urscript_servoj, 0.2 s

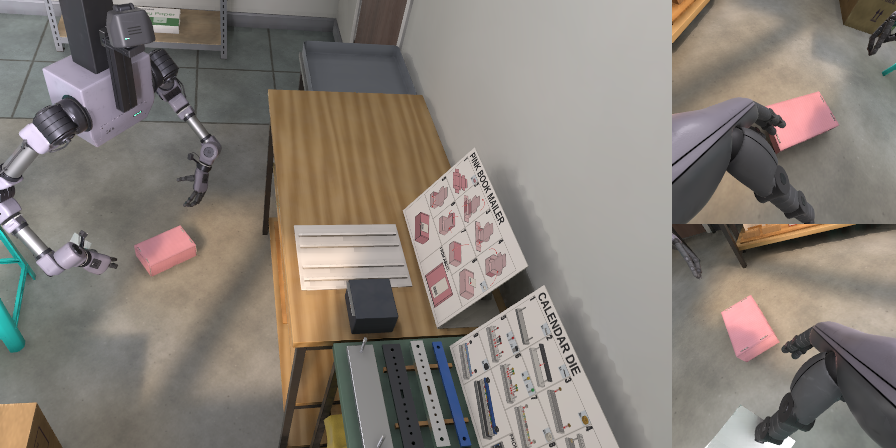R joints -38 30 91 -110 62 150, 94 -227 242, -62 38 -68, 77 45 -46, 96, tips 16 -8 123, 26 104 125, 5 106 125, -11 40 66, -27 38 59. L joints -38 30 91 -110 62 150, 95 228 242, -62 -38 -68, -77 44 46, 96, tips 15 12 123, 26 -105 124, 5 -106 125, -16 -107 122, -40 -102 103. Torso joints 19. Base. Camera 1381 -1019 2039, -27 62 -73, 83 53 14
servoj([-0.6563, 0.5271, 1.5905, -1.9161, 1.0865, 2.6229]) # right
rq_move(0) # right
set_thumb([0.016, -0.008, 0.123]) # right
set_index([0.026, 0.104, 0.125]) # right
set_middle([0.005, 0.106, 0.125]) # right
set_ring([-0.011, 0.040, 0.066]) # right
set_little([-0.027, 0.038, 0.059]) # right
servoj([-0.6561, 0.5272, 1.5904, -1.9143, 1.0833, 2.6261]) # left
rq_move(0) # left
set_thumb([0.015, 0.012, 0.123]) # left
set_index([0.026, -0.105, 0.124]) # left
set_middle([0.005, -0.106, 0.125]) # left
set_ring([-0.016, -0.107, 0.122]) # left
set_little([-0.040, -0.102, 0.103]) # left
set_torso([0.019])
set_base([0.000, 0.000, 0.0000])

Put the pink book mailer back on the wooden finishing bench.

servoj([-0.6583, 0.5283, 1.5908, -1.9150, 1.0856, 2.6221]) # right
set_thumb([0.015, -0.008, 0.123]) # right
set_index([0.026, 0.105, 0.124]) # right
set_ring([-0.012, 0.040, 0.065]) # right
servoj([-0.6583, 0.5265, 1.5912, -1.9141, 1.0818, 2.6254]) # left
set_thumb([0.015, 0.013, 0.123]) # left
set_little([-0.040, -0.102, 0.104]) # left
set_base([-0.005, 0.006, -0.0190])
